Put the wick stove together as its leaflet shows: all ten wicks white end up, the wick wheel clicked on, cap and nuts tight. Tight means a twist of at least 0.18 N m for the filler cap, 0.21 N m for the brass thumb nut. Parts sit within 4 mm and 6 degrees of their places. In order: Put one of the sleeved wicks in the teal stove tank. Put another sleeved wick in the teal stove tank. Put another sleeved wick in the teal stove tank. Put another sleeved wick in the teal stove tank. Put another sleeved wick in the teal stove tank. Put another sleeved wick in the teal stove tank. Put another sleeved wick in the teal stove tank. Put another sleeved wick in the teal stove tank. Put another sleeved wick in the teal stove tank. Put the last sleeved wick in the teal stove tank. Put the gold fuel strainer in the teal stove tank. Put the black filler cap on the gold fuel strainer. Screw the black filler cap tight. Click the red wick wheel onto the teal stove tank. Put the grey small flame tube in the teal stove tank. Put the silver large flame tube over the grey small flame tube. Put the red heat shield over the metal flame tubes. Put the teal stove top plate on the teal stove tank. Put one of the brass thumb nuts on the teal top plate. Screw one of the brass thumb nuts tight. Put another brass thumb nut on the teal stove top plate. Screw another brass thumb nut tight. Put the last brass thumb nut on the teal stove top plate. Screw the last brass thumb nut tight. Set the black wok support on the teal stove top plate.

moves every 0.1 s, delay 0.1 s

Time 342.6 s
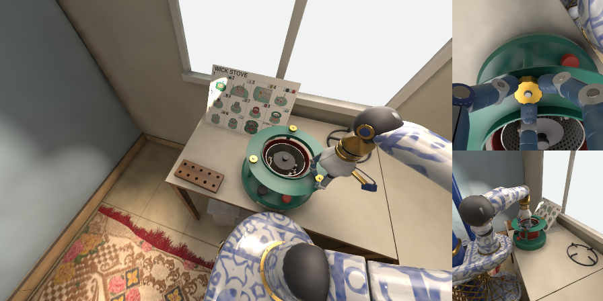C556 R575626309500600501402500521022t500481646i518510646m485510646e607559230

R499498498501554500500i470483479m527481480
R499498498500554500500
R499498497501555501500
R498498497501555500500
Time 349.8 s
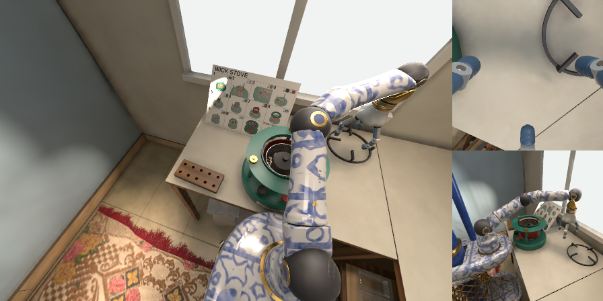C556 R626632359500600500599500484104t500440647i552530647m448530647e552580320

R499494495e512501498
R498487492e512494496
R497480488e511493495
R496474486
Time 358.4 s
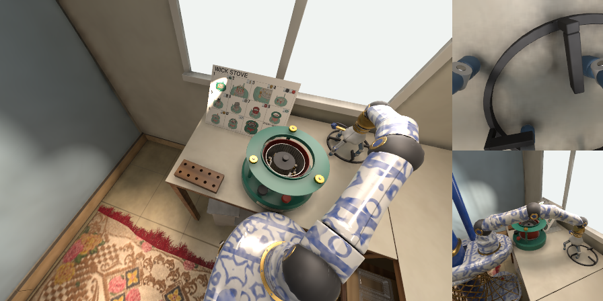C556 R640674371500600500590500544104t500440647i552530647m448530647e598584300

Ri500499500
Rt500505500i498499500m502499500
R498502497t500507500i496498500m504498500
Rt500505500i496498500
Ri496498500m504498500
Ri496497500m504497500
Ri496497500m504497500
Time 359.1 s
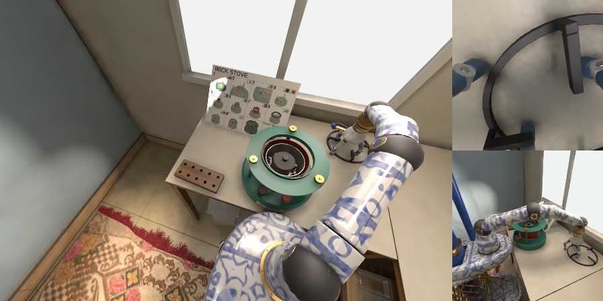C556 R640675371500600501590500544096t500445647i550529646m451528647e598584300

R497502496t500502500i495497500m504497500
Ri495497500m505497500
Rt500502500i495497500
Rt500502500i495497500m505498500
R498502497t500503500i495497500m505497500
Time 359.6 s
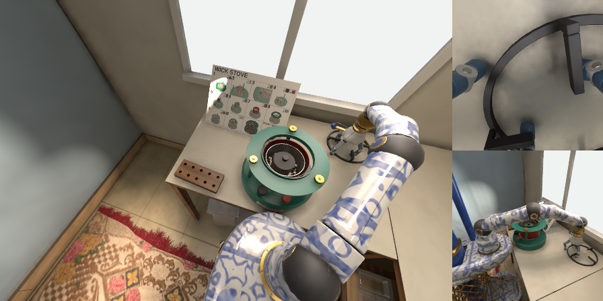C556 R640675371500600501590500544089t500447647i546526646m455526646e598584300

Rt500504500i495497500
Rt500505500m505497500
Rt500505500i495497500
Rt500505500m504498500
Rt500499500i495498500m500500501
Rt500504500i495498500m505497500
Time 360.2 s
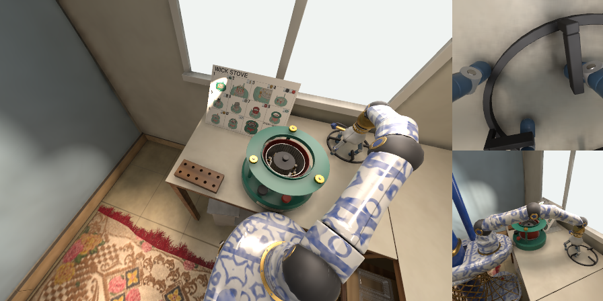C556 R640675371500600500590500544080t500451647i541524646m458524646e598584300

Rt500512498i486492498m515491497
Rt500520496i477487495m525486494
Rt500522495i475485493m526485492
Ri477486494m523486494
Ri482488496m516488496
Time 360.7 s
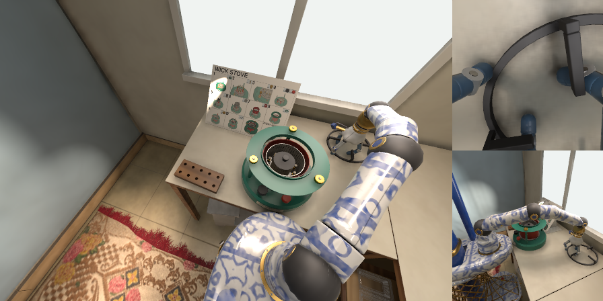C556 R640675371499600500590501544067t500453646i534520644m467520644e598585301

Ri484488496
Rm515488497
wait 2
R498494495i485487496m515487496e500517507
R497486493501500498500
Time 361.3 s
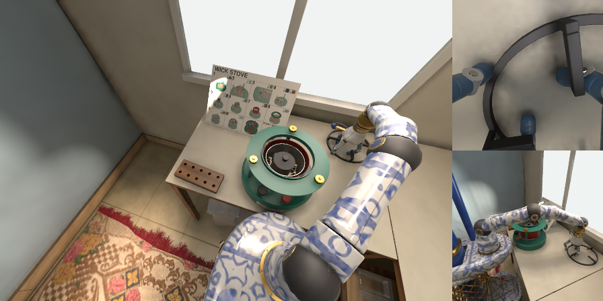C556 R640675371498600500590502544067t500453646i534520644m466520645e599585300

R496475488
R494466486i486487497m515486496
R495455488
R497446492
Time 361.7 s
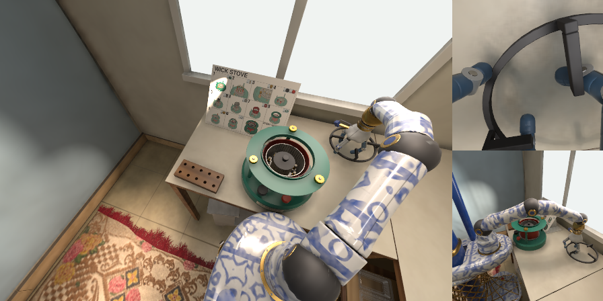C556 R638663367500600500590500544067t500453646i534519645m466519645e597573294

R494441494i486486496m514486496
R488439493
R475443488
R463452483
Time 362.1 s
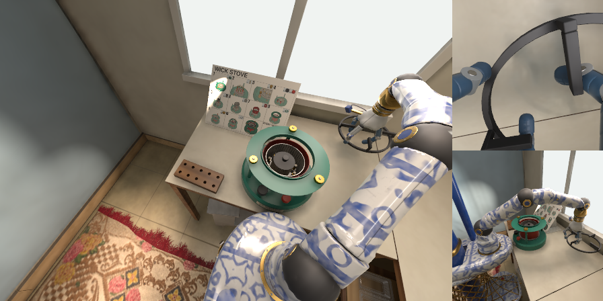C556 R636641365500600500590500544068t500452646i534518645m466518645e593564291

R453463480e480475489
R447471478i487487496m513486496e478476486
R444477476
R443482476
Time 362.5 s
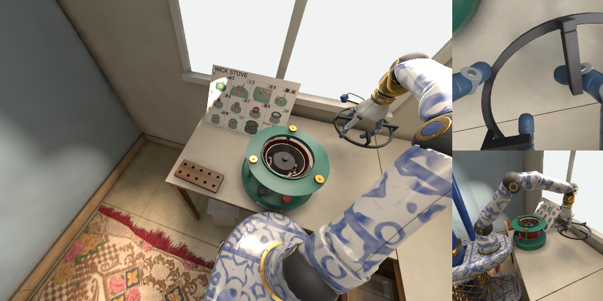C556 R614623356500600500590499544068t500451646i534518645m466517645e576542276

R442485475
R441487475
R440487475500499500500i488486496m512487496
R441487476
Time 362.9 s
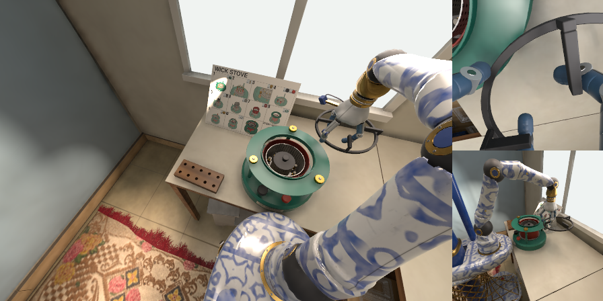C556 R588617346501600500590499544067t500451646i534517645m466517645e559532263

R441487475
R441488475
R441491475i489487497m511487497
R444494476
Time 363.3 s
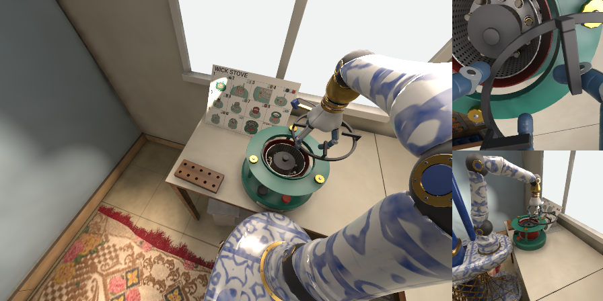C556 R563613335501600500590499544067t500451646i535516645m466517645e544528250

R451497478
R458501481
R469508486
R480513491
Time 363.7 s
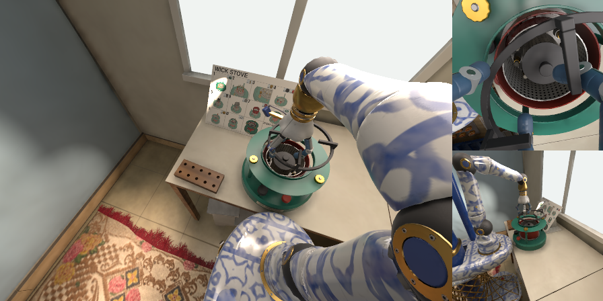C556 R544613328501600500590499544068t500451646i535516645m466516645e538528243

R490513495
R497510496i490487497m510487497
R499505497501499500500
hold
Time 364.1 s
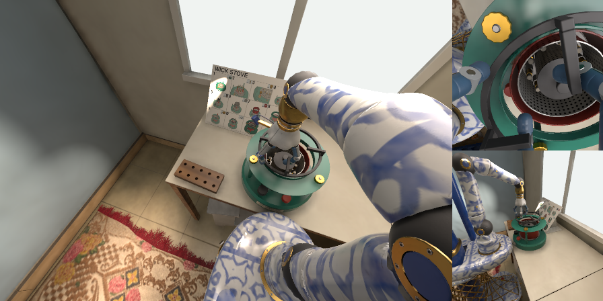C556 R539619326500600500589500545068t500451646i535516645m465516645e537528243

hold
hold
hold
R501498498501500498500
R501498497
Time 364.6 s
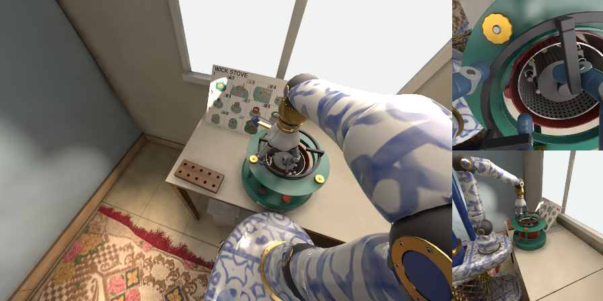C556 R539619326500600500589500545068t500450646i535516645m465516645e537528243

hold
hold
hold
R503501498499501502500
R506503499498501505500
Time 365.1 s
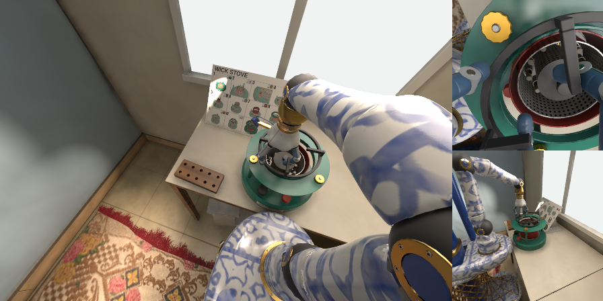C556 R539619326500600500589500545068t500450646i535516645m465516645e538528244

R506506499499500504500
R502508498
hold
R499500497
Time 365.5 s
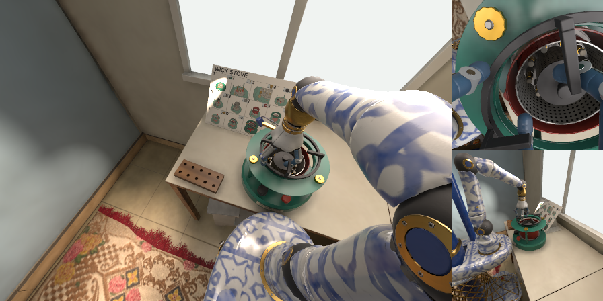C556 R541623326494600498589506544068t500450646i535516645m465516645e540528246

hold
hold
hold
R501500498i491487497m509487497
R501501498
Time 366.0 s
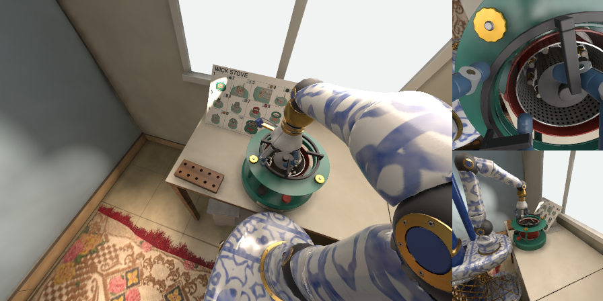C556 R541623326494600498589506544068t500450646i535516645m465516645e540528246

R500502498
R499502497
R500503497
R500503497
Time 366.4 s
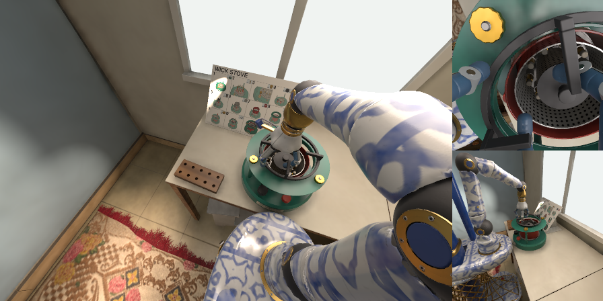C556 R541624326494600498589506544068t500450646i535516645m465516645e540528247

R500503497
R500502498
R500502498
R500503498
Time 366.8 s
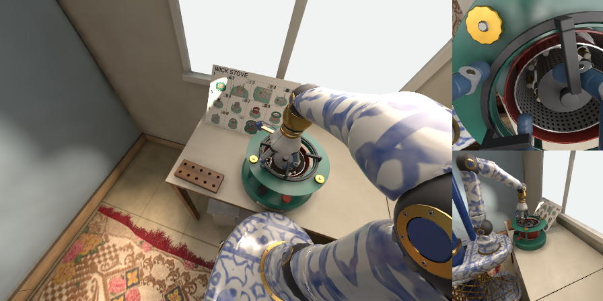C556 R541626326494600498589506544068t500450646i535516645m465516645e541528248

R500503497
R500502497
R500501497
hold
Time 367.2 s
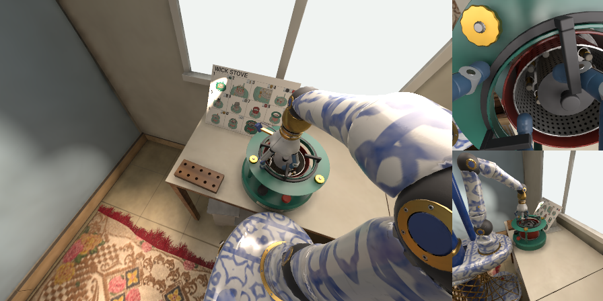C556 R541628326495600498589506544068t500450646i535516645m465516645e541528248

hold
R500500498500500500500t500512498i495493499m505494499
Rt500499500i499500500m501500500
Ri501500500m499500500
Rt500499500i501501500m499501500
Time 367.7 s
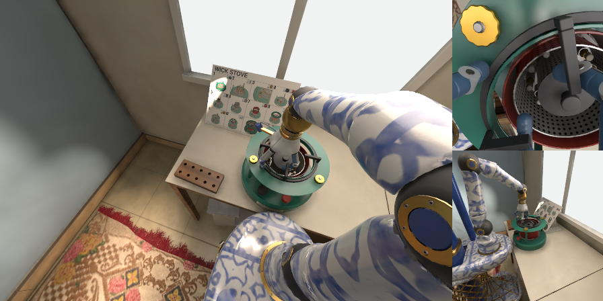C556 R541628326494600498589506544070t500448646i536516645m465516645e542528249

Rt500499500i502501500m498501500
Rt500498500i502501500m498501500
Rt500492500i511508501m488508501
R499498497t500487500i518514501m481514501
R499494497m484512501
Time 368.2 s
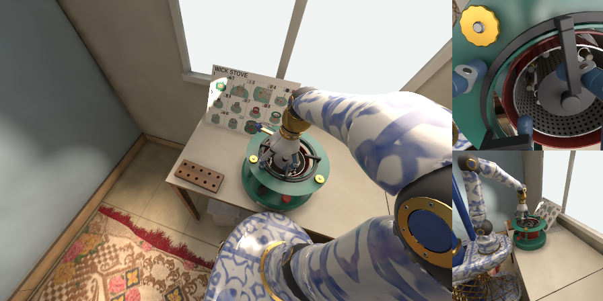C556 R541628326494600498589506544084t500443646i542521646m458521646e541528249

R500488498t500495500i509508500m492507500
R500483498t500501500i502502500
R500481498t500503500
R500483497i499500500
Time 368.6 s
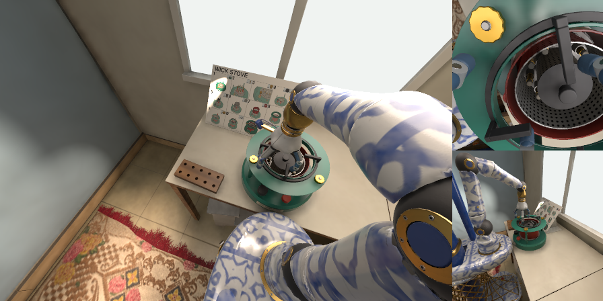C556 R541623326495600498589506544110t500435646i554531646m446530646e540528246

R500486498
R500491498
R500497498
hold
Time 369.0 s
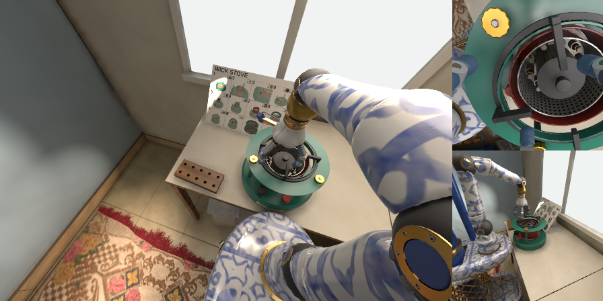C556 R541617326494600498589506545108t500438646i554531646m446530646e538528244

hold
R507499496
R515496493
R523494491
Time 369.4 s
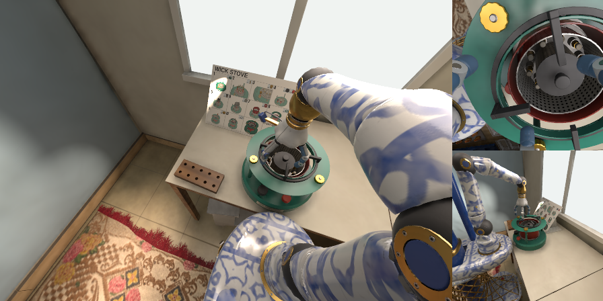C556 R544616325494600498589506544108t500438646i554531646m446530646e538528243

R531492489500500499500
R539490487
R545489486500500498500
R548489485
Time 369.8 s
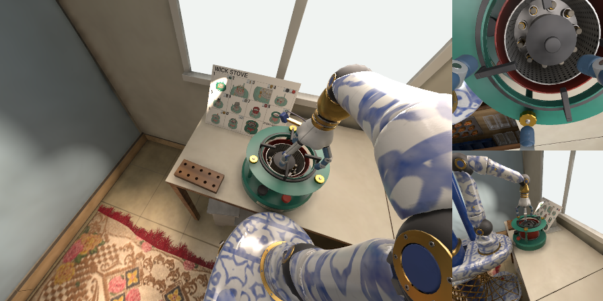C556 R561612321495600499589505545108t500438646i554531646m446530646e537528241

R549488484500500498500
R549488484500500498500
R548488485500500497500
R549488485
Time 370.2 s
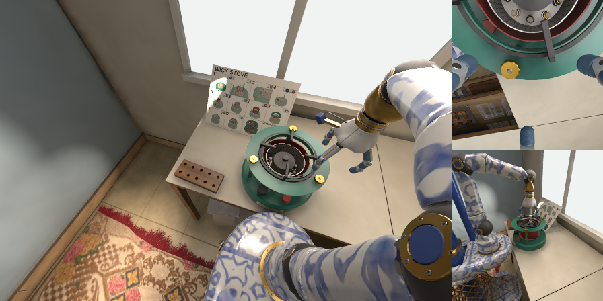C556 R583606315497600500589503545108t500438646i554531646m446530646e539528242

R547489485500501498500
R542491487
R536492488500500498500
R529493490
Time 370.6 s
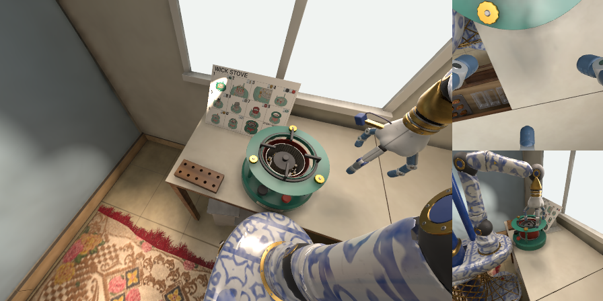C556 R602602310499600500590501544108t500438646i554531646m446530646e545528245

R520495493
R511498495
hold
hold
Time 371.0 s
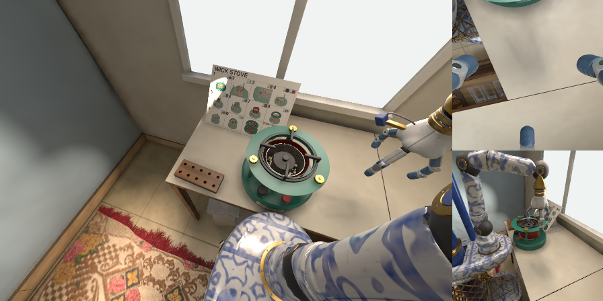C556 R608600309499600500590500544108t500438646i554531646m446530646e547528247

hold
hold
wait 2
R499501499
hold
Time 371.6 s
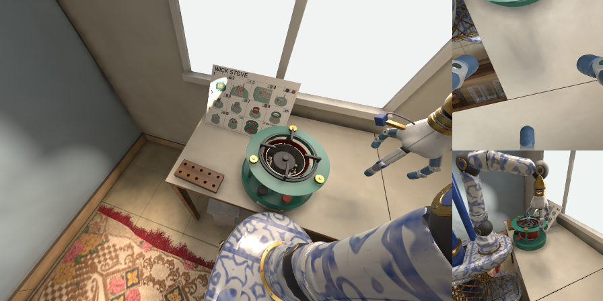C556 R607600309500600500590500544108t500438646i554531646m446530646e547528247

hold
hold
hold
hold
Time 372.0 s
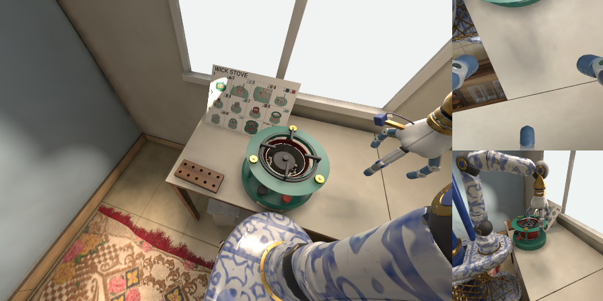C556 R607600309500600500590500544108t500438646i554531646m446530646e547528247

hold
hold
hold
hold
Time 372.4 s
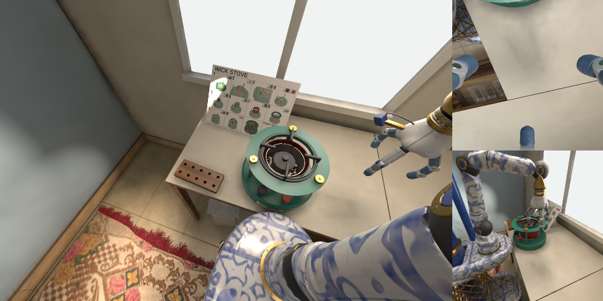C556 R607600309500600500590500544108t500438646i554531646m446530646e547528247

done
